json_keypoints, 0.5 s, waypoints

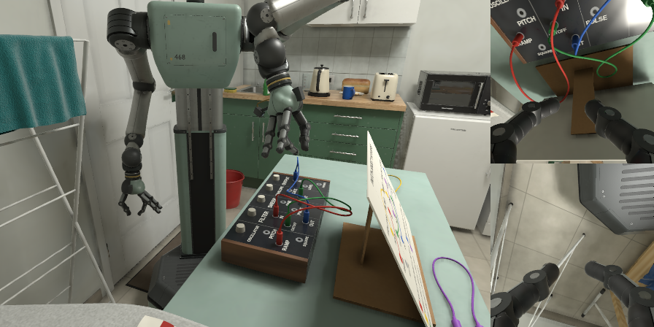R 88 -276 627, 12 -5 -99, 1 100 -5, 25, tips 0 -22 145, 23 102 129, 0 20 147, -23 102 129. L 564 257 1056, 37 27 -89, -63 78 -2, 24, tips 0 22 145, 23 -99 132, 0 -20 146, -23 -99 132. Base. Camera 1235 35 1281, -92 13 -36, 13 99 1
{"right": {"points": [73.5, -269.9, 746.1, 88.3, -298.2, 628.2, 88.6, -253.5, 626.0], "thumb": [0.0, -22.3, 145.1], "index": [23.0, 102.3, 129.3], "middle": [0.0, 20.2, 146.7], "ring": [-23.0, 102.3, 129.3]}, "left": {"points": [519.9, 224.6, 1162.7, 550.0, 274.6, 1055.5, 577.8, 240.0, 1056.4], "thumb": [0.0, 21.9, 144.8], "index": [23.0, -99.1, 132.2], "middle": [0.0, -20.1, 146.5], "ring": [-23.0, -99.4, 132.0]}, "base": [0.0, 0.0, 0.000]}

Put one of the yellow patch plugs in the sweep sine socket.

{"right": {"points": [72.3, -269.9, 746.1, 87.2, -298.5, 628.3, 87.6, -253.3, 626.1], "thumb": [0.0, -22.2, 145.2], "index": [23.0, 102.3, 129.4], "middle": [0.0, 20.9, 147.0], "ring": [-23.0, 102.3, 129.4]}, "left": {"points": [517.5, 224.0, 1163.5, 548.0, 273.8, 1056.3, 575.9, 239.0, 1057.4], "thumb": [0.0, 21.8, 144.8], "index": [23.0, -102.8, 128.5], "middle": [0.0, -20.8, 146.4], "ring": [-23.0, -103.6, 127.8]}, "base": [-84.0, 31.1, 0.254]}
